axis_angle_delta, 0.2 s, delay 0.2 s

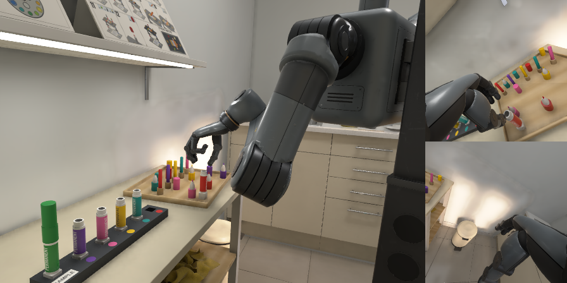R 380 -425 282, 0 -1 -100, 100 -1 0, 96, tips 17 -13 122, 29 106 123, 6 107 125, -18 107 121. L 421 195 133, 12 6 -99, -82 -56 -14, 33, tips 17 -22 123, 26 -71 125, 6 -72 124, -13 -40 67. Base. Camera -230 813 358, 69 -70 -18, -71 -71 4

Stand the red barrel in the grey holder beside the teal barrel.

right position: 0.0 0.0 0.0
left position: -0.3 -0.7 -0.1; rotation: 0.31 0.41 -0.86 0.3; gripper: 3.3; thumb: 0.0 0.0 0.0; index: 0.0 -0.1 -0.1; middle: 0.0 0.0 0.0; ring: 0.0 0.0 -0.1
base: 0.0 0.0 0.0
